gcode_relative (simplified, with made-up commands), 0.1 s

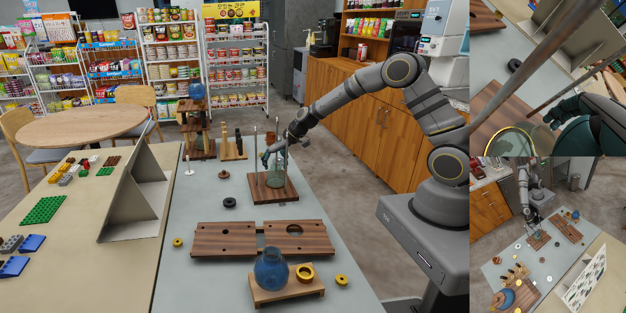R 431 -350 97, 1 0 -100, 98 -21 1, 56, tips 12 5 105, 18 73 106, 3 73 105. Base. Camera 648 540 615, -6 -89 -46, -99 10 -5

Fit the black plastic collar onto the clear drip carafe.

G91 G1 X0.0 Y0.0 Z0.0 A0.0 B0.0 C0.0 S62.6
